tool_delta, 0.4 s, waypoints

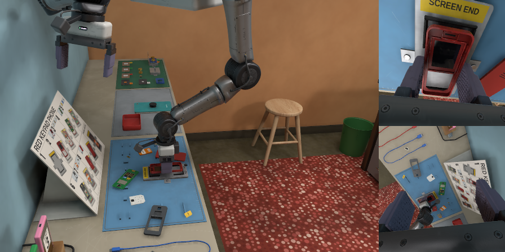R -230 254 745, -14 98 -14, -99 -13 9, 94. L -72 736 1052, 0 100 0, -15 0 99, 51. Base. Camera 771, 1 48 88, 100 -2 0

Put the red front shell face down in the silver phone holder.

L500500509500499500497 B500500500
